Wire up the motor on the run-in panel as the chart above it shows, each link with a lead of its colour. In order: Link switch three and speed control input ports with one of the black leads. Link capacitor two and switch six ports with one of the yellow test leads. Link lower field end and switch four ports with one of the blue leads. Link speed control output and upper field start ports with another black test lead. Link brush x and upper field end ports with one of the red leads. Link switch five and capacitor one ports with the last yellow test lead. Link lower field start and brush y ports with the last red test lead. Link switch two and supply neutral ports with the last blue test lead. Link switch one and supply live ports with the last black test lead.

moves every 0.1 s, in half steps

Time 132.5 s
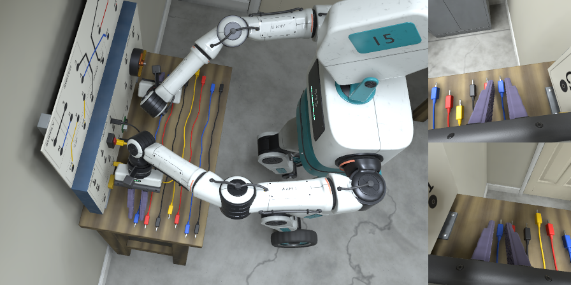C570 R484861438512569571599500484022e530786435 L465859318492583445401500515022e531784315

R500502500 L497508501
R500504500 L497516501500502500500
R498510499 L497522501
R498514499 L497524501500502500500
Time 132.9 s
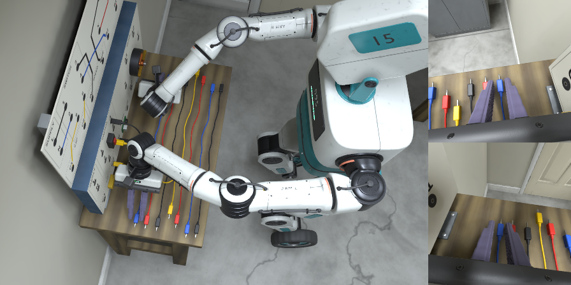C570 R484862438512569571599500484022e530787434 L464862318491583445401500516022e531786316

R500514500 L499520502
R500512500 L502514501
L500506500
R500502500
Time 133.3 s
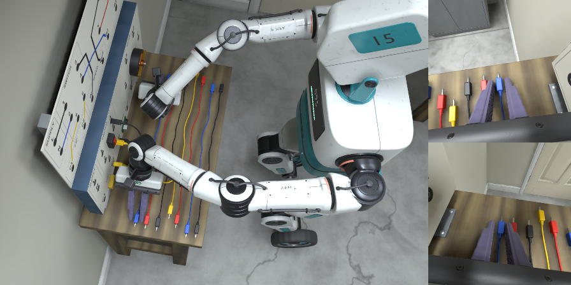C570 R484865438512569571599500484022e530788433 L464865318491583445401500517022e531788317

hold
R500500500500500500478 L500500500502500501478
hold
L500500500500500500500
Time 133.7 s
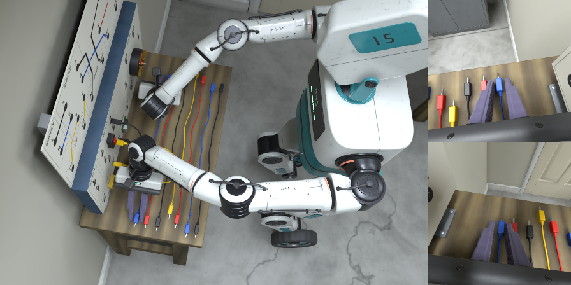C570 R484865438512569571599500484022e530788433 L464865318491583445401500517022e531787316

hold
hold
hold
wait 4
L503502499
